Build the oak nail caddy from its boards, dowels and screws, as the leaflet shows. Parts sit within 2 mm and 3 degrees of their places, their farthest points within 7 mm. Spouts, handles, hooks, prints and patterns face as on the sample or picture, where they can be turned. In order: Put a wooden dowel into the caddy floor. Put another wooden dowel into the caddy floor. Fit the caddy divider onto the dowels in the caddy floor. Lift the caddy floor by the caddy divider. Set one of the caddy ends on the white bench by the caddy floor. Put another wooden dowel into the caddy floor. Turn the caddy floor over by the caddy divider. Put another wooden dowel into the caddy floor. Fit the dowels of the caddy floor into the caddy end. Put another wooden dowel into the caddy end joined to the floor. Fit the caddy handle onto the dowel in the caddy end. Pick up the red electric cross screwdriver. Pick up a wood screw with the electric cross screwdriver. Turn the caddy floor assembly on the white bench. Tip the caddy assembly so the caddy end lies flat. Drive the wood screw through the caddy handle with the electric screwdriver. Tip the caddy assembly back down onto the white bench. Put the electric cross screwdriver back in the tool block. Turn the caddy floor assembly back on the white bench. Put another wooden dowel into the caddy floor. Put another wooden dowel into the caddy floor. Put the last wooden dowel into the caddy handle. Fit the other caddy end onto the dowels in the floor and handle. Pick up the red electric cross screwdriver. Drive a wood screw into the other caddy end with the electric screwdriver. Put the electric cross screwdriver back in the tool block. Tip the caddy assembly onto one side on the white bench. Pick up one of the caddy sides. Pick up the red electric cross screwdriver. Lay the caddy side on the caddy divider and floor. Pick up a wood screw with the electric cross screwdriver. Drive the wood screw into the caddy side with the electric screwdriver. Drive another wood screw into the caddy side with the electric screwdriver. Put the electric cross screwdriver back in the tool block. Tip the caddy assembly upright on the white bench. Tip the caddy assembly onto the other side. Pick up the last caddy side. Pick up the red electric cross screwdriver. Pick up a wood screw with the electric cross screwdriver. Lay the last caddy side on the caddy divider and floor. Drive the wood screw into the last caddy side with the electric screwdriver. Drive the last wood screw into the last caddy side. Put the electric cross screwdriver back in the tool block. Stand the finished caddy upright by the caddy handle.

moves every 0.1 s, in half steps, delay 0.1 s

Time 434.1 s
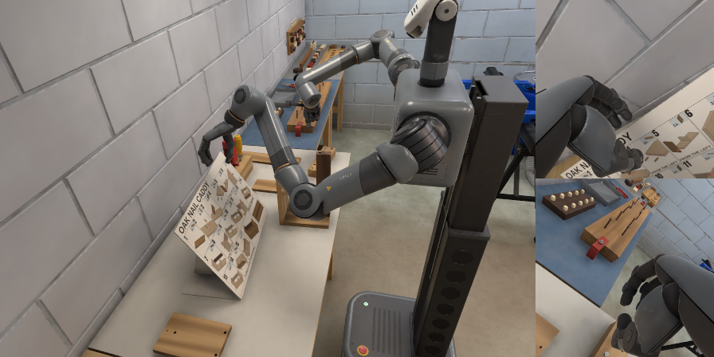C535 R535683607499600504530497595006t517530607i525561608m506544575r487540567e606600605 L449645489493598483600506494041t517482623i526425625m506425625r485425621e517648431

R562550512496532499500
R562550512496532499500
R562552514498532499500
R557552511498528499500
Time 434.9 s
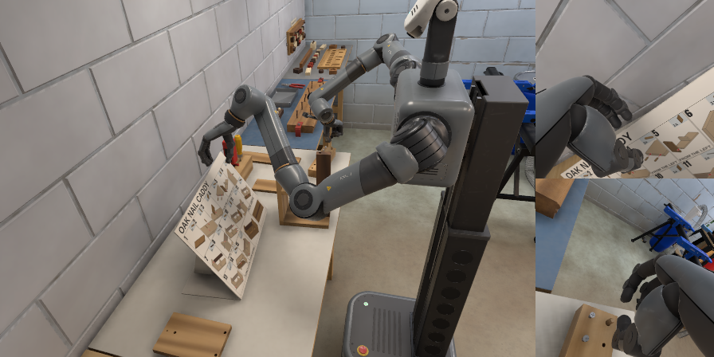C535 R558704611500600500565500576007t517530608i525563609m506544575r487540567e610604606 L450645489493598483600506494041t517482623i526425625m506425625r485425621e517648431

R502520499
R500508500
R499502498
hold
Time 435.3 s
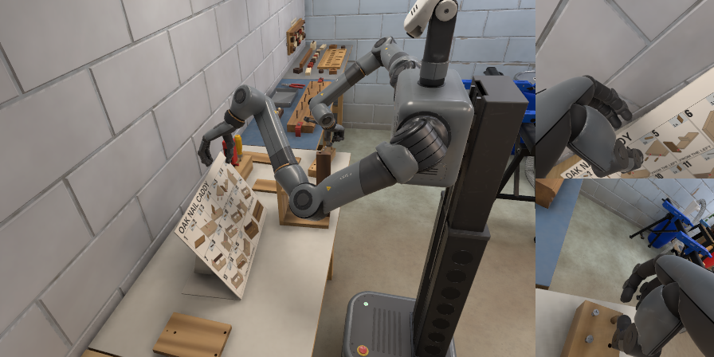C535 R558709612500600500566500575007t517530608i525563609m506544575r487540567e609606606 L449645489493598483600506494041t517482623i526425625m506425625r485425621e517648431

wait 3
E497500
E480500
E454500
E433500
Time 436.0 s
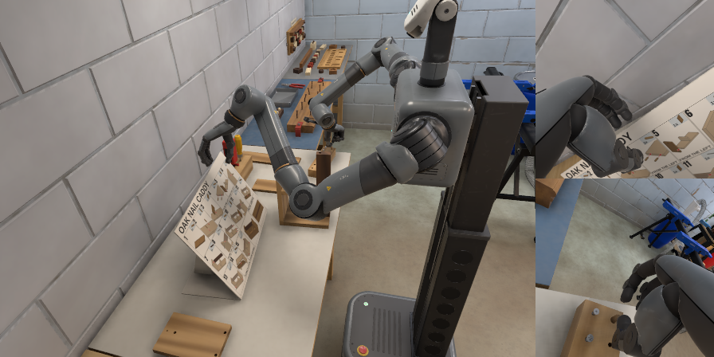C535 R558709611500600500566500575007t517530608i525563609m506544575r487540567e609606606 L449645489493598483600506494041t517482623i526425625m506425625r485425621e517648431

E432500
E453500
hold
hold
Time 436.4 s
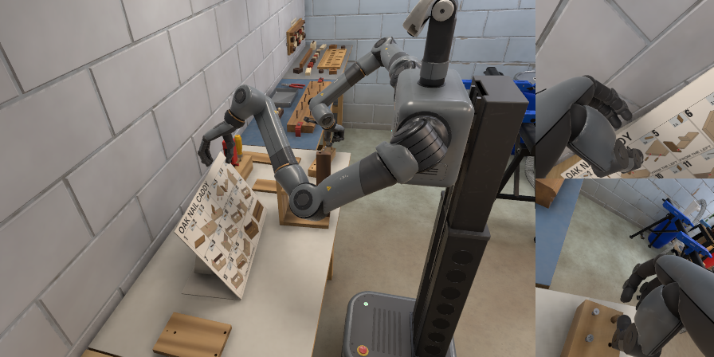C535 R558709611500600500566500575007t517530608i525563609m506544575r487540567e609606606 L449645489493598483600506494041t517482623i526425625m506425625r485425621e517648431

hold
hold
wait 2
R502502499
R501506497
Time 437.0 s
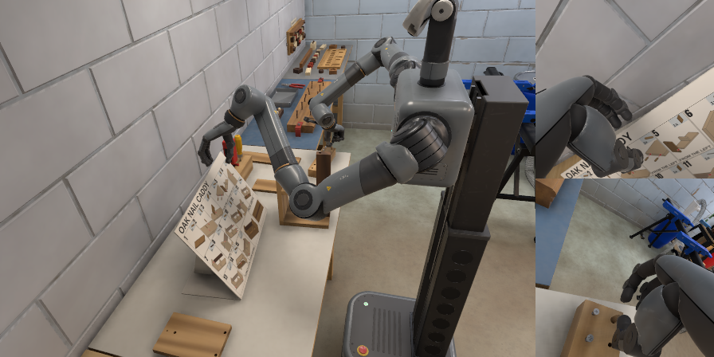C535 R558709611500600500566500575007t517530608i525563609m506544575r487540567e609607606 L449645489493598483600506494041t517482623i526425625m506425625r485425621e517648431

R499512496
R501514494
R502514496e490504500
R502514499
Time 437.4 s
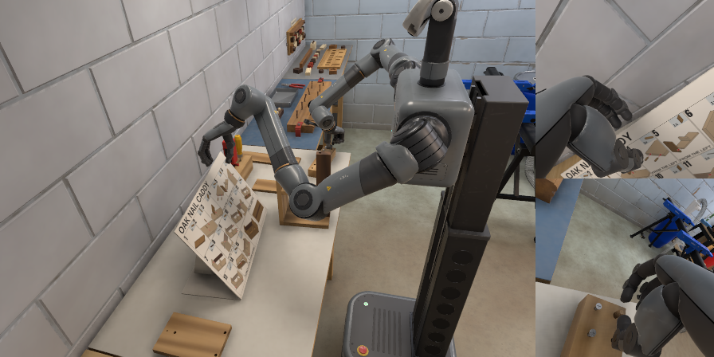C535 R559712610500600500566500575007t517530608i525563609m506544575r487540567e607608606 L449645489493598483600506494041t517482623i526425625m506425625r485425621e517648431

R497514499
R500514500
R500510500
R500506500
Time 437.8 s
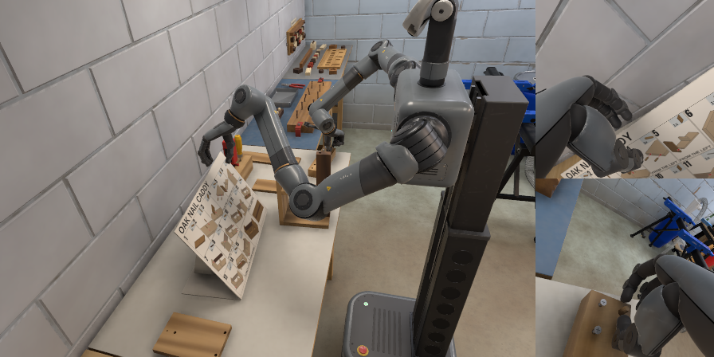C535 R558715610500600500566500575007t517530608i525563609m506544575r487540567e606609606 L449645489493598483600506494041t517482623i526425625m506425625r485425621e517648431

hold
hold
hold
Rt500505500i500495500 L503502493500504500500
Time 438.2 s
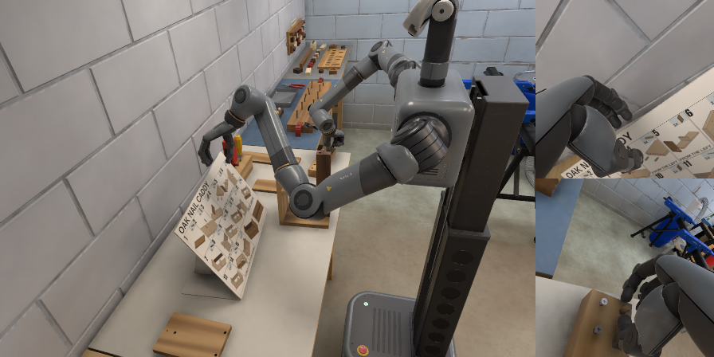C535 R558715610499600500566501575006t517530607i525563609m506544575r487540567e606610606 L450645489493598483600506494041t517482623i526425625m506425625r485425621e517648431

L509506482502508499500
L519512463502516496500
R502500499i500495500 L525518447502524496500
Rt500497501 L529522432504528495500
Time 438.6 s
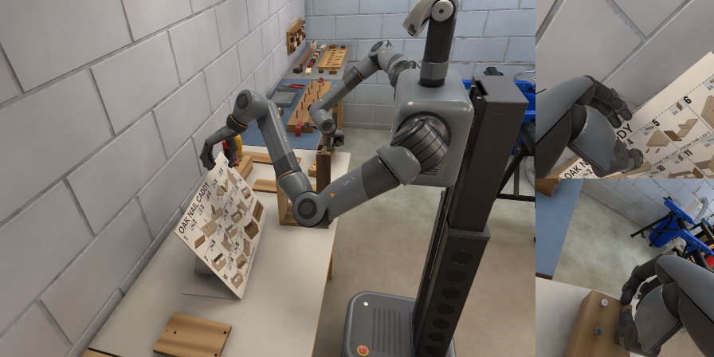C535 R558715611499600500566501575000t517534607i525558608m506544575r487540567e606610606 L452647484493599485599505485041t517482623i526425625m506425625r485425621e519651426

Ri500496500 L535524423506532494500
Rt500499500i500501500 L537526422506534494500
Rt500503499i500499499m500500499r500500498 L536526420504534495500
Rt501505498i500497498m500500497r500500497 L536526420504534495500
